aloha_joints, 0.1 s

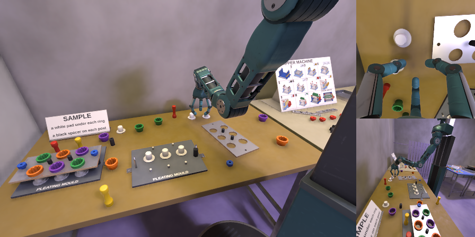R joints 16 22 86 -17 -72 -154, 535 -159 69, -1 0 -100, -75 67 1, 49, tips 0 -33 152, 28 16 152, -28 16 153. Torso joints 721. Base. Camera -123 413 511, 74 -47 -49, -55 -83 -3
[0.273, 0.380, 1.501, -0.300, -1.258, -2.687, 0.33, 0.000, -0.033, 0.152, 0.028, 0.016, 0.152, -0.028, 0.016, 0.153, 0.721, 0.000, 0.000, 0.000]

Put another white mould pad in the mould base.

[0.369, 0.473, 1.315, -0.254, -1.135, -2.754, 0.33, 0.000, -0.032, 0.152, 0.028, 0.016, 0.152, -0.029, 0.017, 0.153, 0.721, 0.000, 0.000, -0.001]
